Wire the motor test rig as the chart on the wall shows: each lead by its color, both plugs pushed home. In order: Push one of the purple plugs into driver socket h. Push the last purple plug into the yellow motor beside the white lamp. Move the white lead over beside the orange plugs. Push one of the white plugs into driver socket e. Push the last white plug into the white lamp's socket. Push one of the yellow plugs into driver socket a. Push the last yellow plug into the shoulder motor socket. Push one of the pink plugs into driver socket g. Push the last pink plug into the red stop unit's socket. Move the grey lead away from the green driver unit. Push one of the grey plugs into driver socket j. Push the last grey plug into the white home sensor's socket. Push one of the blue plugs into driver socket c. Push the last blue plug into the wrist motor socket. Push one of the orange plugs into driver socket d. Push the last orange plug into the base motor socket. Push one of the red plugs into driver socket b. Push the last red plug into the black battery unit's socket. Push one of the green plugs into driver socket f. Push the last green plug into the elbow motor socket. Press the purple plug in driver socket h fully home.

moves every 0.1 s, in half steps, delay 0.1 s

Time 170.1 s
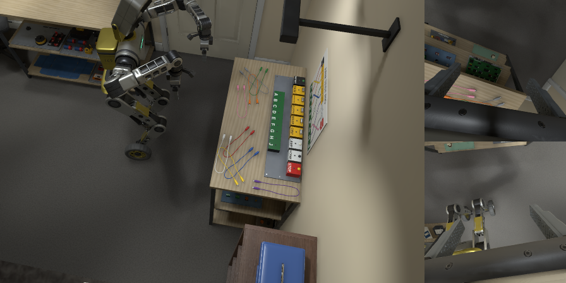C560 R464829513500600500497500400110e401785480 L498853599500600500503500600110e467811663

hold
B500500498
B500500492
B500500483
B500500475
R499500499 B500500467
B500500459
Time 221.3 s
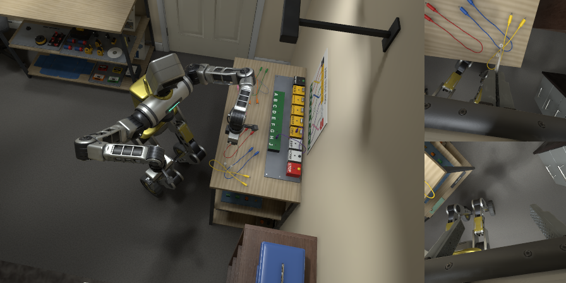C560 R454829390500600500436500423110e384785403 L534842444500600500474500404002e549803512

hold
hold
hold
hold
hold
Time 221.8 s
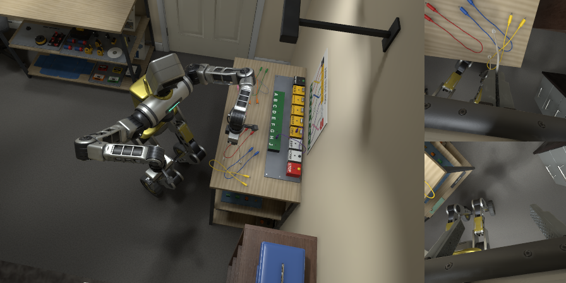C560 R454829390500600500436500423110e384785403 L534842444500600500474500404002e549803512

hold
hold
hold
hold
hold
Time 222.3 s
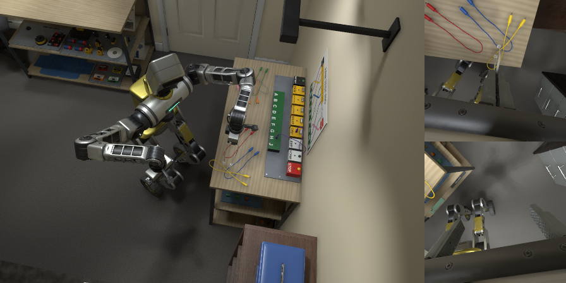C560 R454829390500600500436500423110e384785403 L534842444500600500474500404002e549803512

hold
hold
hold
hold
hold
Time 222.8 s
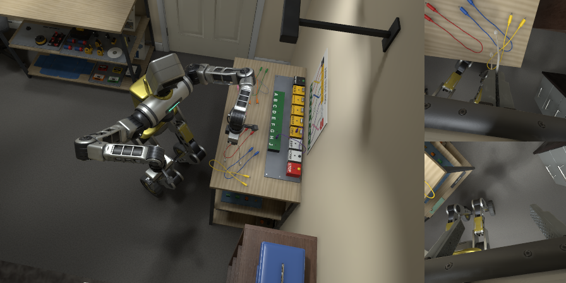C560 R454829390500600500436500423110e384785403 L534842444500600500474500404002e549803512

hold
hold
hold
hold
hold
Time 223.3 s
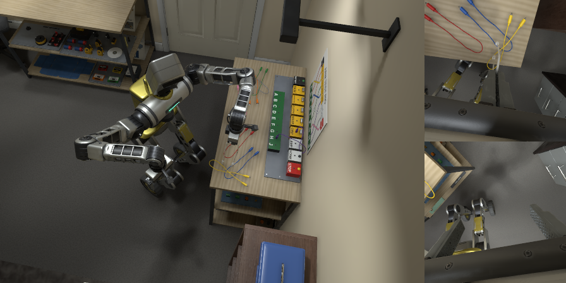C560 R454829390500600500436500423110e384785403 L534842444500600500474500404002e549803512

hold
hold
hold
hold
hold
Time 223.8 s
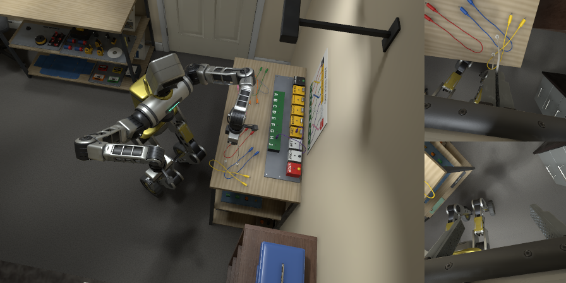C560 R454829390500600500436500423110e384785403 L534842444500600500474500404002e549803512

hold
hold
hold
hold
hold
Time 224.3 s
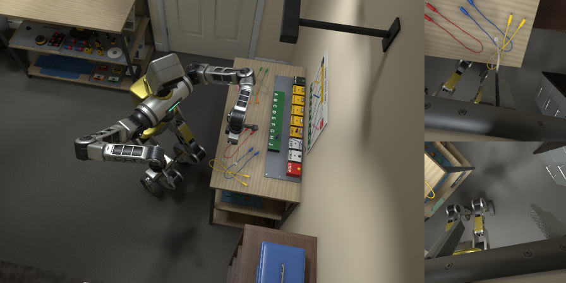C560 R454829390500600500436500423110e384785403 L534842444500600500474500404002e549803512

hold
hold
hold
L505500528490502495500
L509500557482504489500
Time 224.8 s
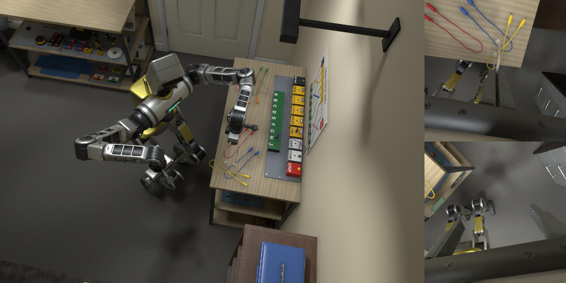C560 R454829390500600500436500423110e384785403 L534842444500600500474500404002e549803512

L511498577471506481500
L511500585468510475500
L512502598480518478500
L514506609496526481500
L516508614508530485500
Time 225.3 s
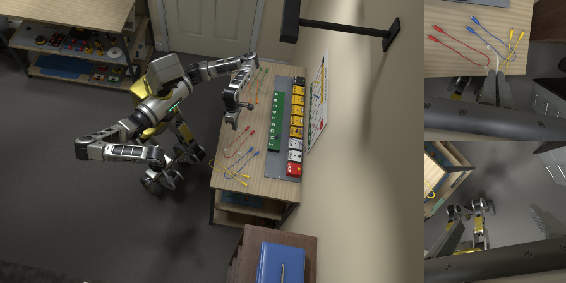C560 R454829390500600500436500423110e384785403 L538842467517596476461485409002e556806541

L514512615513532485500
L516518617516530488500
L517526612517526489500
L519542600516520493500
L527554587514512495500
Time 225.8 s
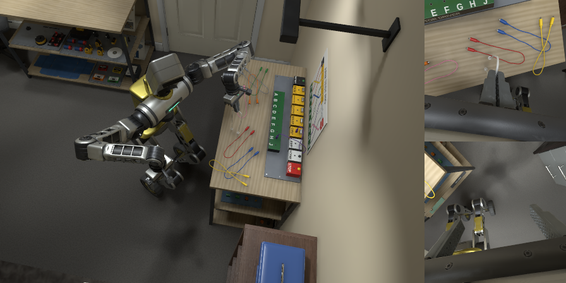C560 R454829390500600500436500423110e384785403 L542847497523595481438500421002e552814570

L546544585514504498500
L565528587514500498500
L573528588514500501500
L572538583513500502500
L569548580511498506500
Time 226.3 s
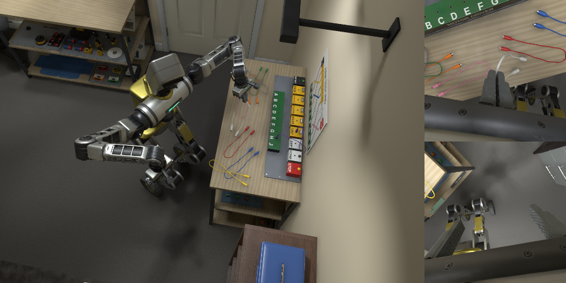C560 R454829390500600500436500423110e384785403 L556858520524597492436509424002e539825591

L565556576510498510500
L561566572508498514500e468516527
L556574566506498519500e480512516
Re500502500 L550582560505498520500e488510508
L546588553504500519500
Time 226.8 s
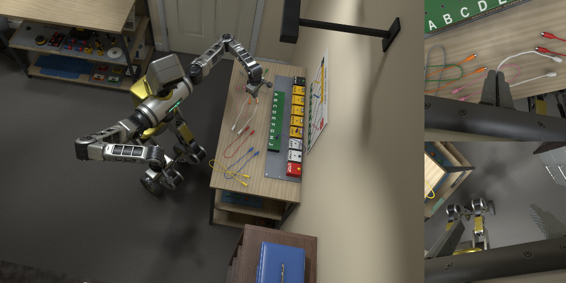C560 R454829390500600500436500423110e384785403 L572875539511599499436506424002e529830600

L542594545501500516500
L534600539500500511500
L526598528
L518590519500500500500
L511570512
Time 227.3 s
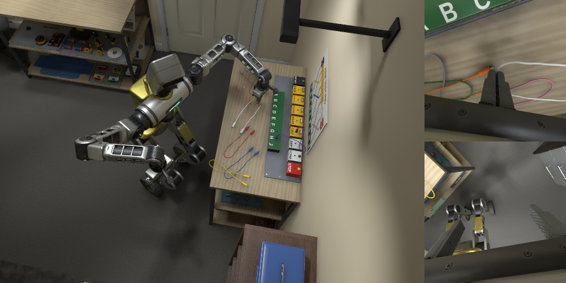C560 R454829390500600500436500423110e384785403 L581900550500600500435500424002e530831599

L505550506
L503526500
hold
hold
hold
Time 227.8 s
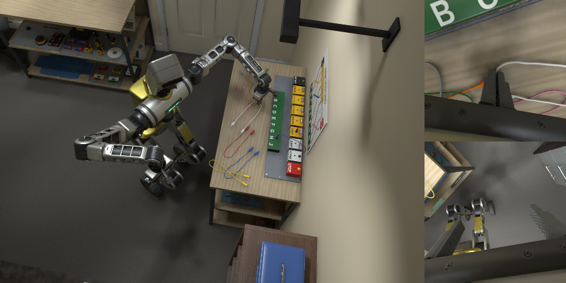C560 R453829390500600500436500423110e384785403 L583906551501600500435501424002e532831598

L496522501499500501516
hold
hold
hold
hold
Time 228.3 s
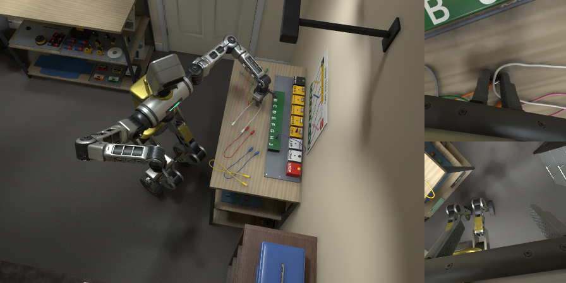C560 R454829390500600500436500423110e384785403 L582909551500600500435500424018e532831598

L497490494
L495476491
L491454487
L486438483
L484428480
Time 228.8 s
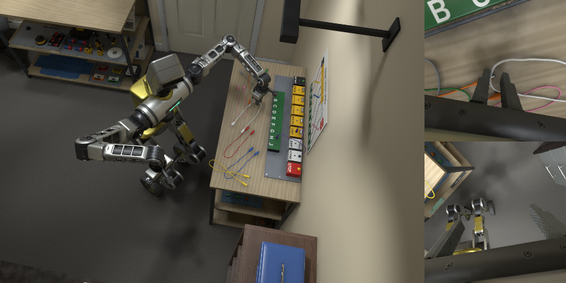C560 R454829390500600500436500423110e384785403 L581902549500600500435500424018e531831599

L482424481
L488444487
L495476494
hold
hold
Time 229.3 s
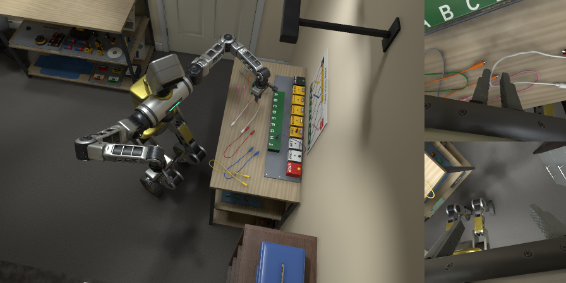C560 R454829390500600500436500423110e384785403 L578889546500600500435500424018e530830600

hold
hold
hold
L495470494505484506508
L486442488508468512500
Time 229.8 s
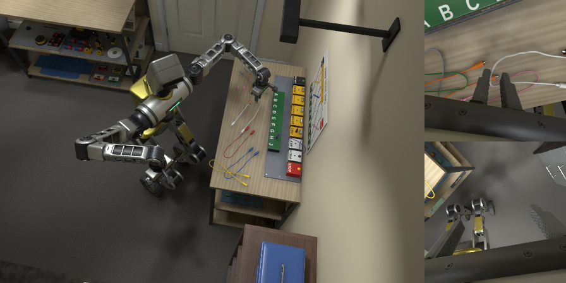C560 R454829390500600500436500423110e384785403 L577889546500600500436500423018e530830600

L474446478509456516500
L463470469509450519500
L455490460509448522500
L451502459508448523500
L451510459505448523500
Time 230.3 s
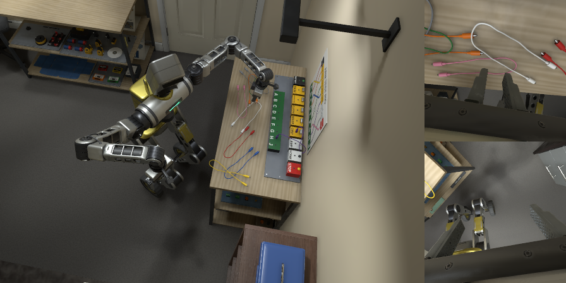C560 R454829390500600500436500423110e384785403 L569879538482598504474499403026e536829594

L451512459502448523500
L451514459499448523500
L451514459499448523500
L452516457496448523500
L453516459494448522500
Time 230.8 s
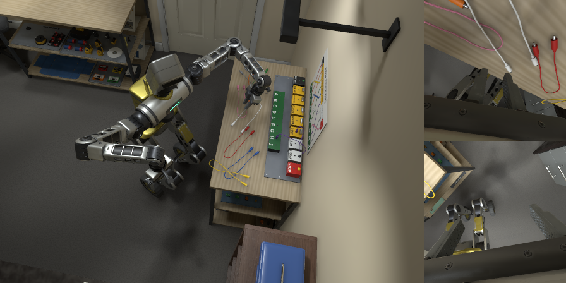C560 R454829390500600500436500423110e384785403 L557882528464593494517500401026e538830592

L453516459491446519500
L455518460488446519500
L459526465488448519500
L466536469487450518500
L475548476485454514500
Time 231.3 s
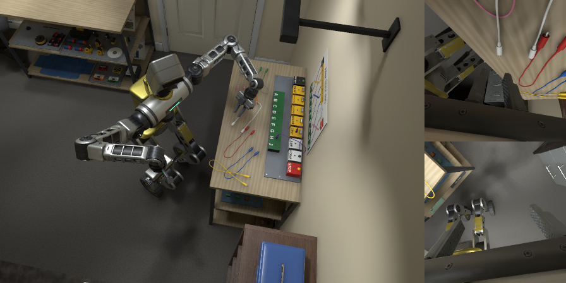C560 R454829390500600500436500423110e384785403 L544889516457583464565500424026e533830597

L486556485487460509500
L495538494491476505500
L500514500
L500502500500500500500
L500500500
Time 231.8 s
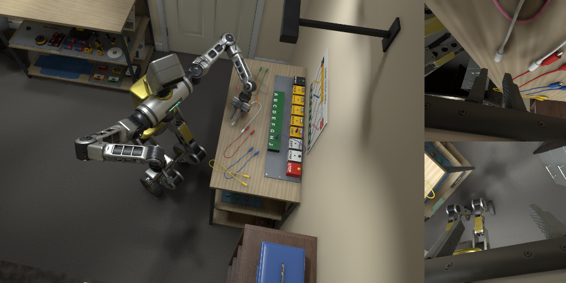C560 R454829390500600500436500423110e384785403 L541898513463577448581500441026e529829601

L501504499
L502524496500502500500
L500546494500504500500
L500548497
L500538500
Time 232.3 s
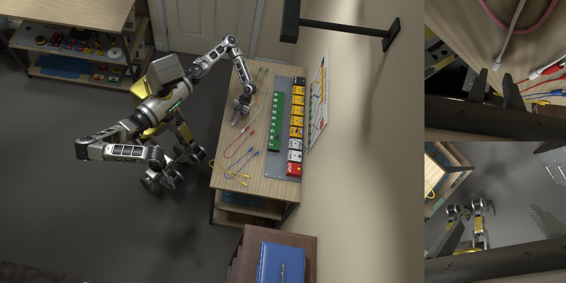C560 R454829390500600500436500423110e384785403 L541904512461577449580500440026e531830598

L499520501
hold
hold
L500500500501500499474
hold
hold
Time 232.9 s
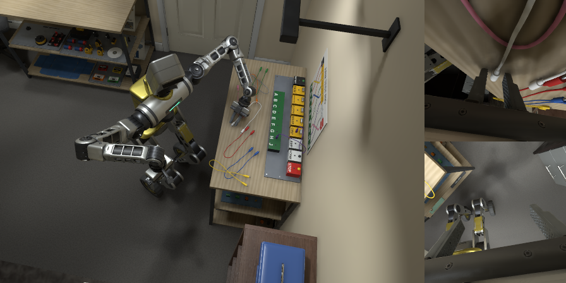C560 R454829390500600500436500423110e384785403 L541908513462577449580500440014e533831597

hold
hold
hold
L506464500507504493500
L511428500519508485500
L524418502529514476500
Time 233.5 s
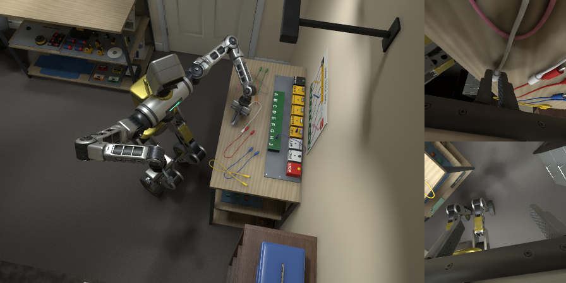C560 R454829390500600500436500423110e384785403 L542903513464580453579499438011e533831597

L537426504535518470500
L555438506537518466500
L568448505537518463500
Re500500500 L578460507535520462500e547494448
L583468507535520462500e544488448
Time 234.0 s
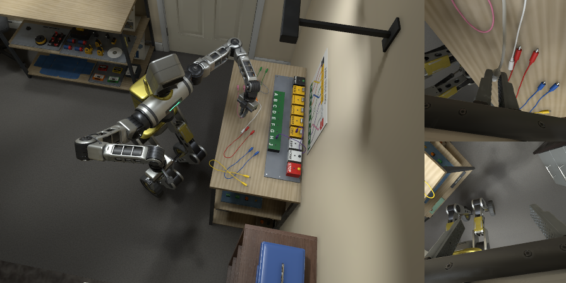C560 R454829390500600500436500423110e384785403 L555885514486598486568499427011e539830592

L589474507533518459500
L589480507530518459500
L590486509530520459500
L590490509528520457500
L592494508527520456500
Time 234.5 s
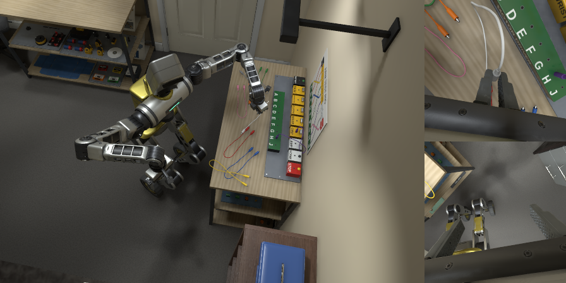C560 R454829390500600500436500423110e384785403 L579879517522596514554500416011e548828580

L593498509526520454500
L590510509524520453500
L586524507522520453500
L569544507517518460500e506512489
L548556505513516466500
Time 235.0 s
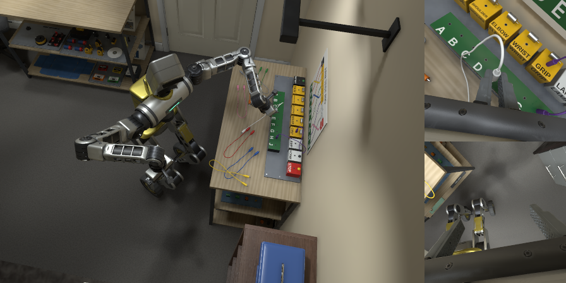C560 R454829390500600500436500423110e384785403 L600880519559577526541500409011e551830574

L523540501508510479500
L506520500
hold
hold
hold
hold
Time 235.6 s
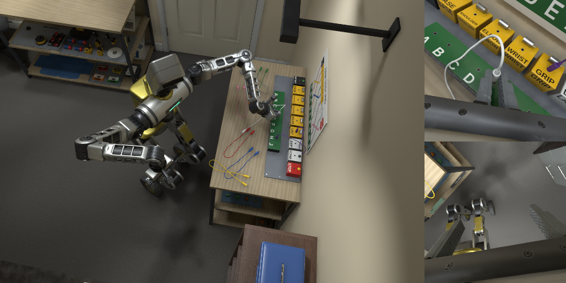C560 R454829390500600500436500423110e384785403 L607888519572564526534500406011e552832573

L500502503
hold
hold
hold
L504512493
L508524488500500497500
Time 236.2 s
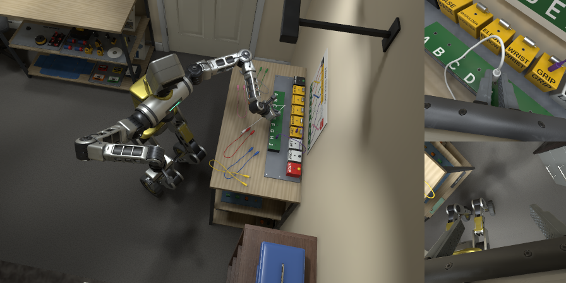C560 R454829390500600500436500423110e384785403 L607888520572565526534500406011e552832573

L506528489
L502524496
L500522500
L500522500
L500526500
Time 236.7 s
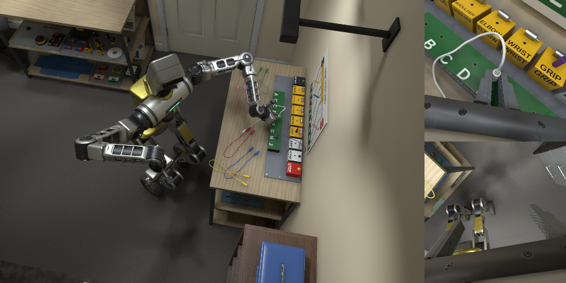C560 R454829390500600500436500423110e384785403 L608894518573563526534500406011e553835570

L500532500
L500530500
hold
hold
L500508500
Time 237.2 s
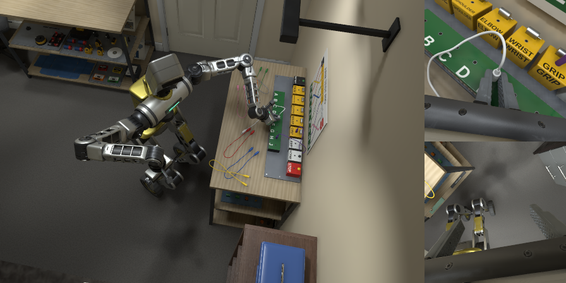C560 R453829390500600500436500423110e384785403 L608896518574562527535499406011e553836569

L500498500
L500496500
hold
hold
L500496500500500500514
hold
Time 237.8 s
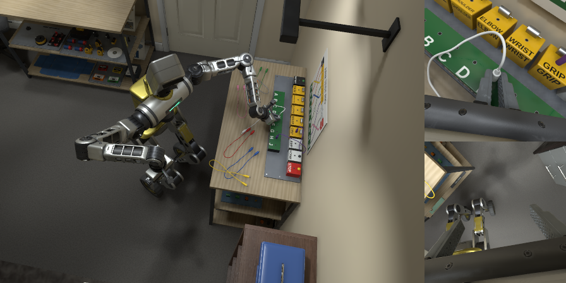C560 R454829390500600500436500423110e384785403 L608896518572564526534500406011e553836569

hold
hold
L494496497
L471470489
L446444480498498504500
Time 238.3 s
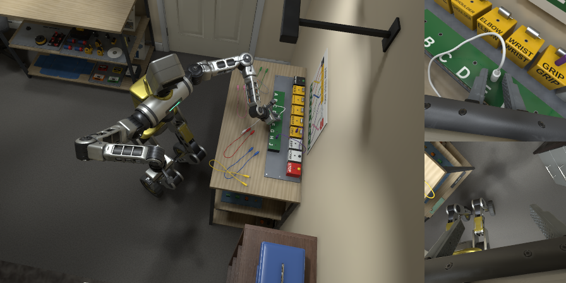C560 R454829390500600500436500423110e384785403 L608896518572564526534500406025e553835569

L436438478492494521500
L438446481486490538500
L438462484480486549500
Re499500501 L438476484478486553500e497478506
L438490484477486552500
